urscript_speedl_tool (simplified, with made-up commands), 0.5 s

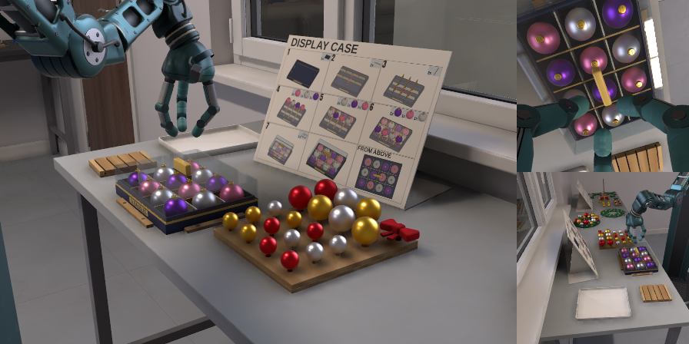R -148 299 1124, -13 99 -2, -96 -12 27, 32, tips 0 -24 152, 21 12 152, -21 12 153. Base. Camera 449, -1 33 94, 100 3 0

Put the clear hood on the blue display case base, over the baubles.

halt
